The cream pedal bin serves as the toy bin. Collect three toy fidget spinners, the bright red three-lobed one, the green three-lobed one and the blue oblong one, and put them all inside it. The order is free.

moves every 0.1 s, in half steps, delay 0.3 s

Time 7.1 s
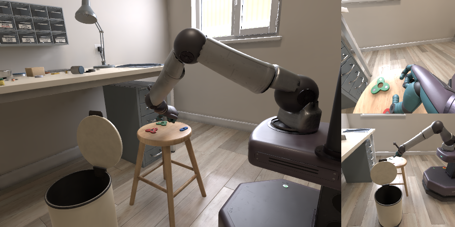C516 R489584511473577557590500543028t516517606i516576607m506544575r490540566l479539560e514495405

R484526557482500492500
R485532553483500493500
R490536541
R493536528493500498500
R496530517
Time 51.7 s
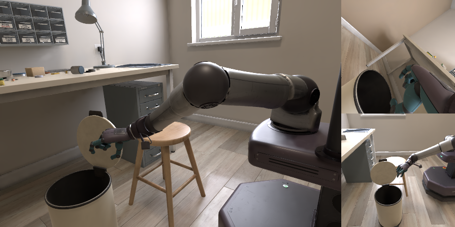C516 R431589425444582515419450471039t515510615i515584617m506543574r490540566l479539560e518516362

done
